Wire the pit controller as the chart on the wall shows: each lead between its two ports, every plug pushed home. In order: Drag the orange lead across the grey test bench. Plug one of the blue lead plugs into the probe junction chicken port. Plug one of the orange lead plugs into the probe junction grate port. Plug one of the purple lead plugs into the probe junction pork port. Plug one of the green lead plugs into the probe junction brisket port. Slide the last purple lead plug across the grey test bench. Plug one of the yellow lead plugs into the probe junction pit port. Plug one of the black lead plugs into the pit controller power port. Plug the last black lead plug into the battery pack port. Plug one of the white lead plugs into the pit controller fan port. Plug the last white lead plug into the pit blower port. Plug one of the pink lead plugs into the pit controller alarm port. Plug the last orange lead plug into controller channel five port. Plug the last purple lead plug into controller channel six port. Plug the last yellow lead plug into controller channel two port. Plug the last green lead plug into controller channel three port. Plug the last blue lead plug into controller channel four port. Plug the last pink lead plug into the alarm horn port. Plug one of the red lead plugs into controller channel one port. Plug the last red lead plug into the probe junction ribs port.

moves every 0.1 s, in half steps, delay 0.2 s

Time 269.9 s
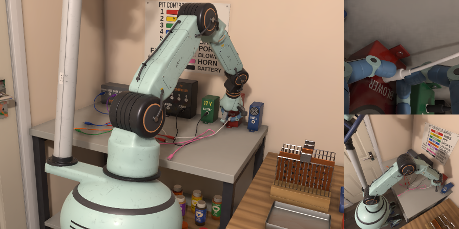C518 R566625630501590544400500502008t500484633i506509629m493506631e522516550

R495500491t500497499i511501502m492504502
Ri504499501m495502502
Rt500501500m498501501
Rt500501500i499499500
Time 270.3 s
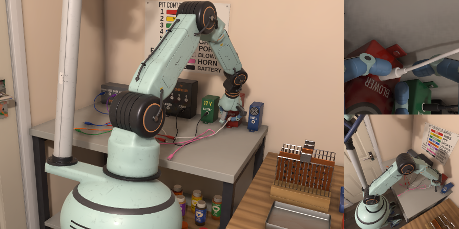C518 R565625629501590544400500501028t500478632i519512633m482511632e521515549

Rm501500499
R499496498
R488474486
R474452473
R455442457
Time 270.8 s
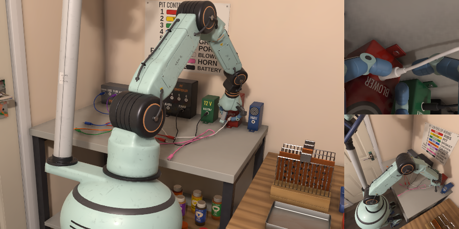C518 R565624628501590544400500501027t500479632i519511633m481511632e521515549

R437446446
R428454441496500501500
R422462441490500501500
R416470440486498502500
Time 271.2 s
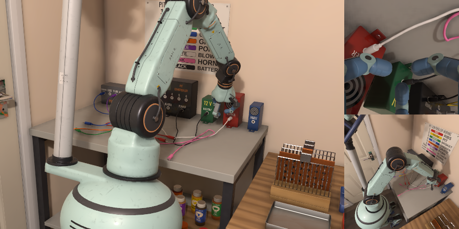C518 R554612618501590544400501502027t500479632i519511633m482511632e512504540

R416478440481494503500
R418484442479480500500
R419488443477464498500
R426494448480452499500
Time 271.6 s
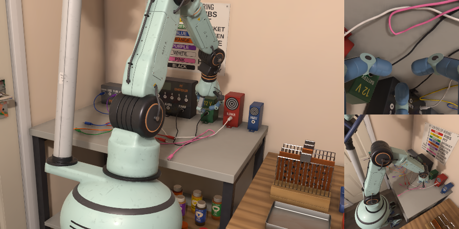C518 R536606605500594534400500498027t500479632i519511633m482511632e500494528

R435498453482444497500
R438502456483440496500
R438504459485440495500
R438508459486442493500
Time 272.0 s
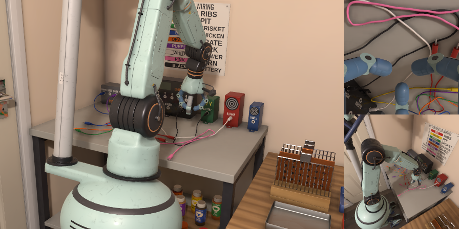C518 R521605593493598520407501462027t500479632i519511633m482511632e494490521

R438512459488442492500
R440516459489442491500
R439520457489442491500
R440526459492442491500
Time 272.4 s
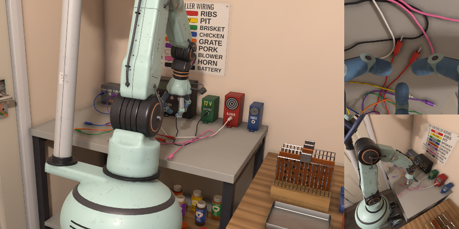C518 R507608584494600507433501426027t500479632i519511633m482511632e490489517

R442536461495440491500
R443554462496446495500
R449568465499456498500
R466568476500474500500
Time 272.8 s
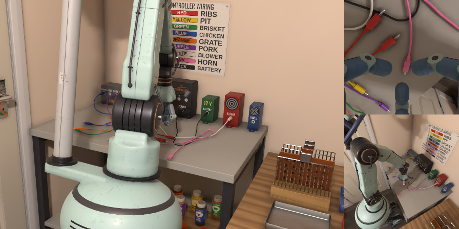C518 R494615575500600501472501404027t500479632i519511633m482511632e488488515

R483560486500490500500
R495534494501498502500
R499510498
R500500500
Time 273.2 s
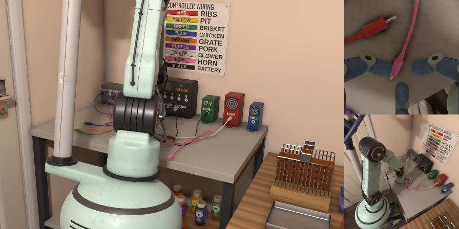C518 R488628570501600500489500401027t500479632i519511633m482511632e488491525

R500500500500500500500
R501502502
R498514501
R498524501500502500500
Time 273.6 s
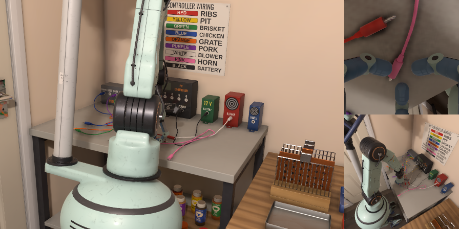C518 R488629570500600500489500401027t500479632i519511633m482511632e488491526

R498524501
R498518501
R499510498
hold
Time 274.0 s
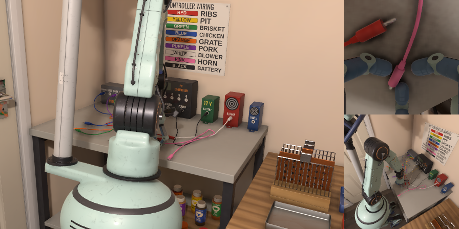C518 R487633570500600500488500401027t500479632i519511633m482511632e488493531

hold
Rt500504500i496498500m504497500
hold
Rt500504500i496498500
Rt500504500i496498500m504498500
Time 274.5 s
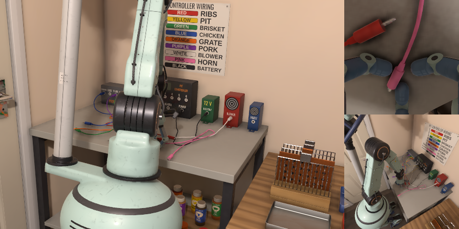C518 R487634570500600500488500401025t500479632i518510632m482511632e488494532

Rt500499500i496498500m504498500
Ri496498500m499500500
Ri496498500
Ri496498500
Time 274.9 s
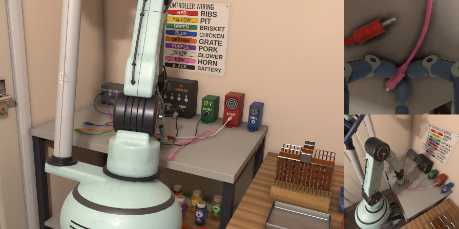C518 R487634570500600500488500401016t500483632i513507632m486508633e488494532

Ri496498500m499500500
Ri496498500
Rt500503499i498499498m503499498
Rt500507497i494496495m508496495
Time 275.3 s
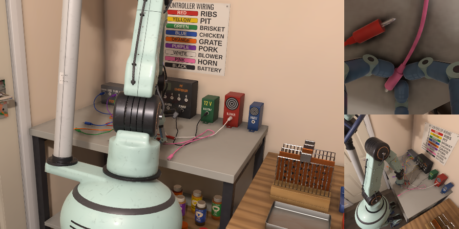C518 R487634570500600500488500401015t500481632i509505632m485509632e488494532

Rt500511494i490493490m513493491
Rt500510494i490493490m511493492
Rt500511494i491492492m508494495
Ri492492493
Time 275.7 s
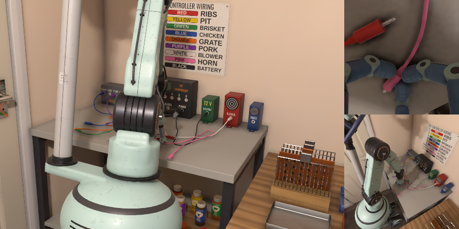C518 R487634570500600500488500401007t500484632i505505630m491507629e488494532

hold
Ri492491493m506493495
hold
R500488500
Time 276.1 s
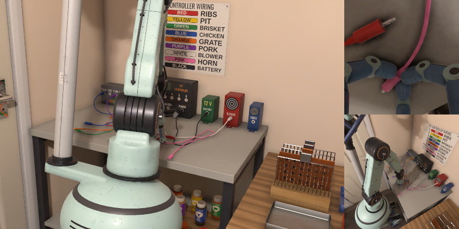C518 R487634570500600500488500401006t500485632i504505630m492507629e488494532

R500464500
R500436503
R501410507500502500500t500510493i493490492m506492494
R501402520498510501500
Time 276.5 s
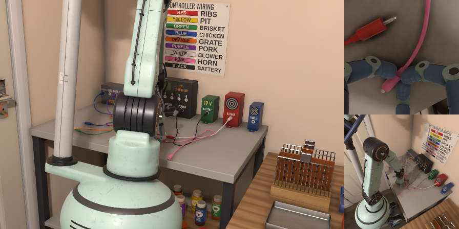C518 R487631570500600500488500401005t500485632i504505630m492507630e488492528

R503406540498522501500
R504418563498534501500
R506438583498546501500i494490493
R509460598500554503500
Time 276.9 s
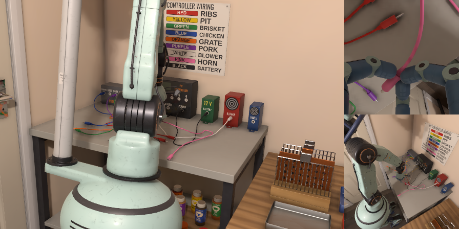C518 R488610575500600501480501402005t500484632i504505630m492506630e487487512

R511480607502558506500
R511494610505560506500
R511502607507558505500
R510512606508558506500
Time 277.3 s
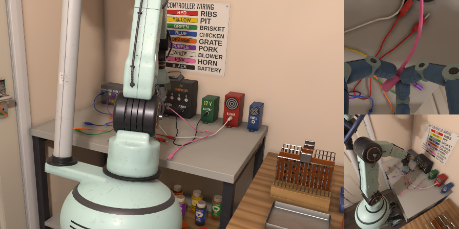C518 R489600595497600501444500417005t500484632i504504630m492506630e488490522

R510520606510558505500
R511526604510558505500i495489493m505492494
R513534603511558504500
R512542599510554502500
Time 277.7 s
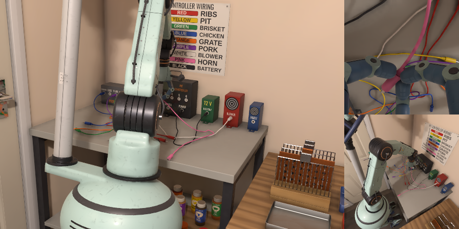C518 R492602618495600507414500449005t500484632i504504630m492506630e489497538

R510550594511550501500
R512560587510540499500
R513570579507528499500
R511572562506516500500
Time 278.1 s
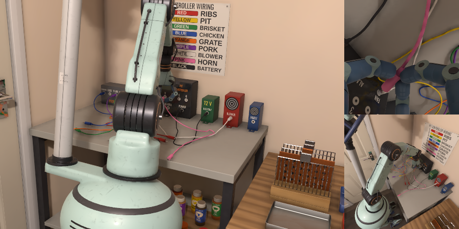C518 R494611640498599515401500488005t500484632i505504630m492506630e490508555

R509562540t500512492i495489494m504493495
R507542520
R504520507
hold
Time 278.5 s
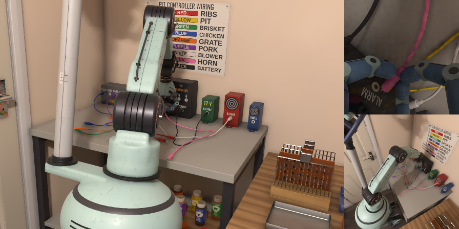C518 R497625654500598518400499502005t500484632i505504630m492506630e491521567

R499500498502500499500
hold
R500500500
R501502502
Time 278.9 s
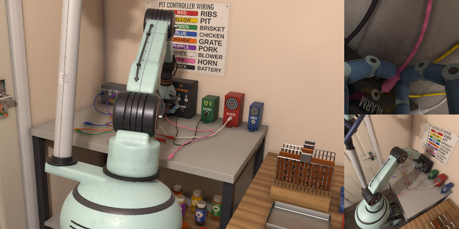C518 R497628655500598519400500502005t500484632i505504631m492506630e491523568

R502504506503500500500
R505504509506500500500
R505504509506500500500
R505502509
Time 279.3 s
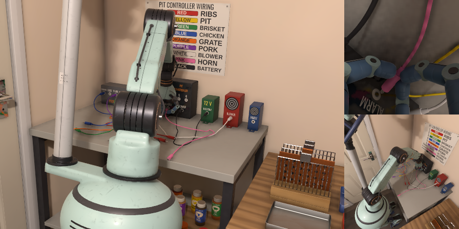C518 R497628656500598521400500502005t500484632i505504631m492506630e491523568

R504500510
R504500507i496489494m503492495
R502500506
hold
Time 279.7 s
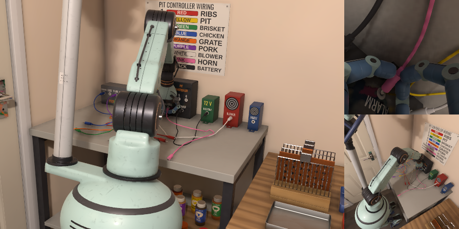C518 R498628658500598522400500502005t500484632i505504631m492506630e492524569

hold
R500498503502500499500
R498498504503500500500
R495494504506500500500
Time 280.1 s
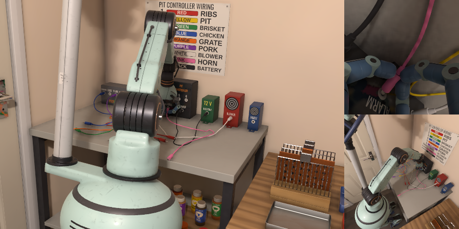C518 R498629658500597522400500502005t500484632i505504631m492506630e492524569

R493490504507500499500
R490488504510500499500
R488488508511500501500
R485486510513498499500t500512493i489492490m510494492
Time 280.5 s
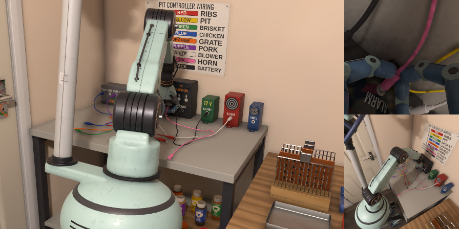C518 R497628658501596526400500502005t500484632i505504631m492505630e492523568

R484484512511498498500
R489488512
hold
R495494510503498500500t500515491
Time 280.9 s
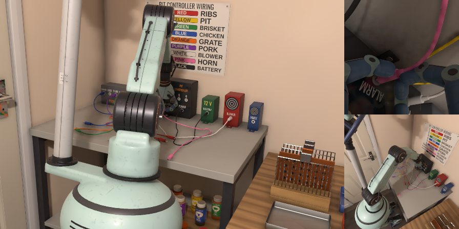C518 R495626659501594533400500502006t500482634i502505630m491505630e491520566

hold
hold
hold
R499494508
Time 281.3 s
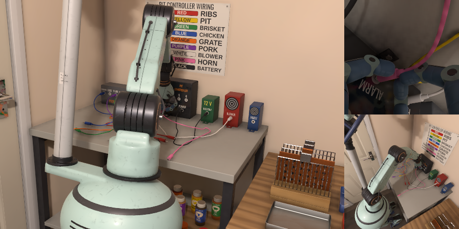C518 R495625659500594534400500503006t500482634i502505630m491504630e490519566

R504494507
R504494510
R503496513
R502496514
R503496519
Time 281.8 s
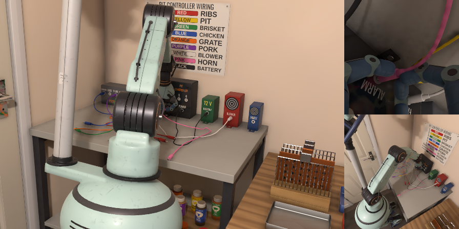C518 R495625659500594534400500502006t500483634i502505631m491505630e491519566

R504496520
R506496522
R506496519
R507496520
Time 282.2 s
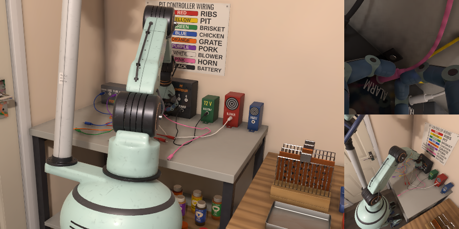C518 R496625660500594534400500502006t500483634i503506631m491505630e491521567

hold
hold
R502496514i489490491
R499496508t500509493i494493494m506495495
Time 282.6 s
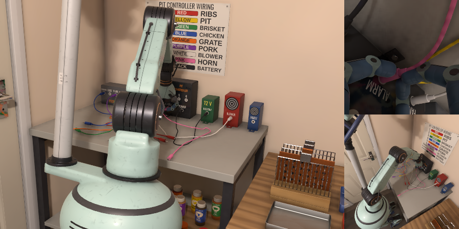C518 R497625661500594533400500502007t500484634i504507630m492506630e491521567

R497498503t500501497i505500500m497500500
R496498498t500496498i513505502m490504502
R496498495t500495499i516506503
R493498492t500496500i516505503m492504503
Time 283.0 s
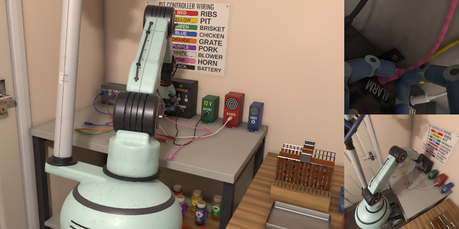C518 R497625661500594534400500502008t500483634i504507630m491506629e491520566

Rt500498500i508501501
Ri502499500
Ri499499500
Rt500501500i498499500
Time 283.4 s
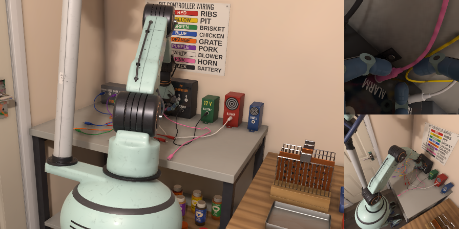C518 R496625659500594535400500501028t500478633i520511633m482510633e491519565

R497496497
R487476485
R469454471
R445448458
R426454448500496500500
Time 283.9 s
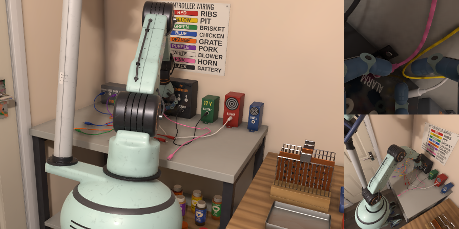C518 R494622657500594535400500501026t500479633i519510633m482510633e490517564

R415466444497486500500
R413476443492474499500
R412482444489462499500
R407488445486452499500
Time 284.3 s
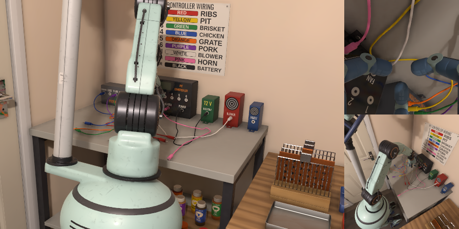C518 R477613646498594534400501494026t500479633i519510633m481510633e485507554

R406492444485444498500
R406494447485442495500
R406498447486442493500
R406504447486442493500
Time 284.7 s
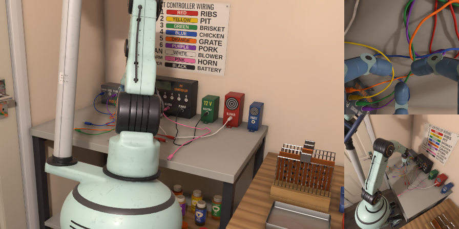C518 R457610633491597522409501459026t500479633i519510633m481510633e480503548

R403508446486442491500
R404510448488442489500
R404514448489444488500
R406518447491446489500
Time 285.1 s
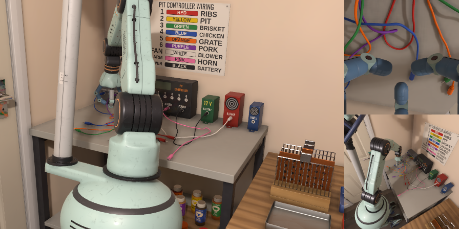C518 R436611621491599509436501424026t500479633i519510633m481510633e472503548

R407522448494446490500
R410528448495450491500
R413540449496462495500
R421548455499474498500
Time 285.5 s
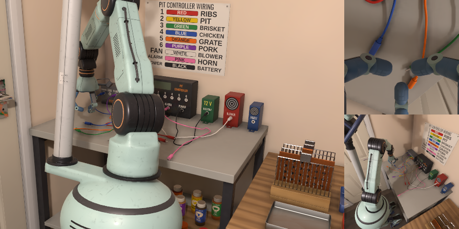C518 R416615609499600501472501404026t500479633i519510633m481510633e461506549

R443554468500486500500
R464554481501494502500
R485532492
hold
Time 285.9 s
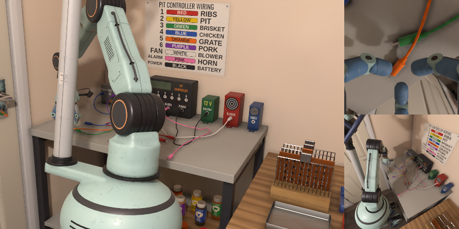C518 R401626600501600500489500401026t500479633i519510633m481510633e449511551

hold
R501500502
hold
hold
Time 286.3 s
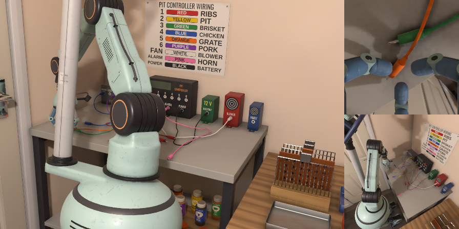C518 R399629600500600501489501401026t500479633i519510633m481510633e447513552

R500502500498502491500
R497506500497502484500
R496510501497502479500
R496510501499502480500
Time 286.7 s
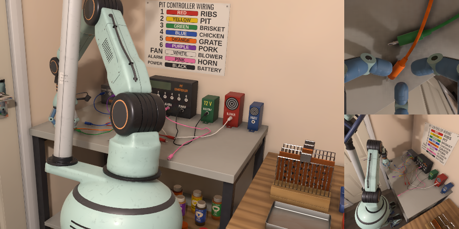C518 R400629600504600499488500401026t500479633i519510633m481510633e447513552

R497512500499502487500
R500514500
R502510499
hold
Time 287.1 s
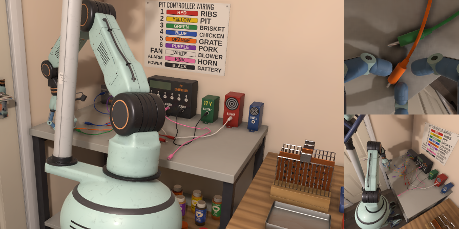C518 R399632600516599498487500401026t500479633i519510633m481510633e441518554

R500500500
hold
Rt500505500i495498500m505498500
hold
Ri495497500m505497500
Rt500504500i495497500m505497500
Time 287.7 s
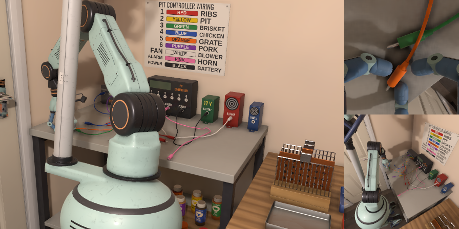C518 R399632600516599498487500401025t500480633i518510633m482510633e441519554

Rt500504500i495497500m502498500
Rt500499499i498499499m500500499
Rt500503497i495497496m506496496
Rt500507494i490494491m511493491
